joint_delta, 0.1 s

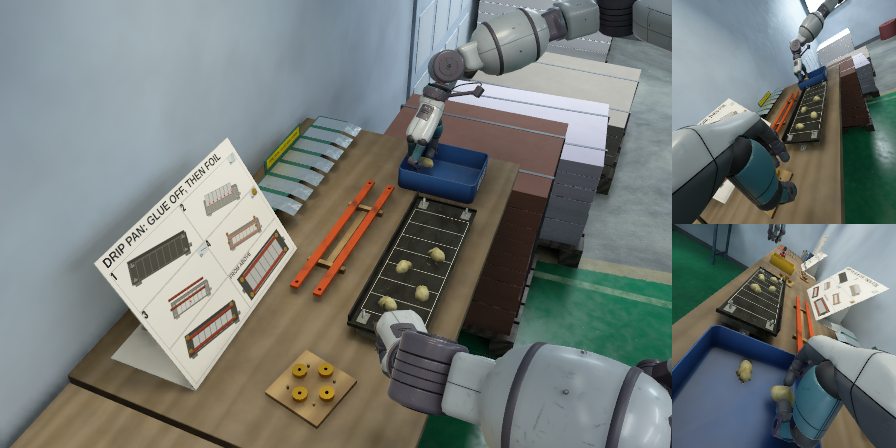R joints 109 49 -105 83 119 -49 -55, 770 -228 39, -2 -4 -100, 26 96 -4, 13, tips 24 34 134, 26 78 136, 9 56 78. L joints 39 95 -29 102 135 -49 -66, 582 517 163, 10 -14 -98, -57 81 -17, 34, tips 21 -31 153, 30 -85 155, 6 -85 154. Torso joints 485. Base. Camera 425 1113 962, 31 -71 -64, -92 -40 0

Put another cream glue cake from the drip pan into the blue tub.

R482493494490499521487487t500505498i502491495m500500500 L501502499501502501499501t500500500i500500500m500500500 B500500500
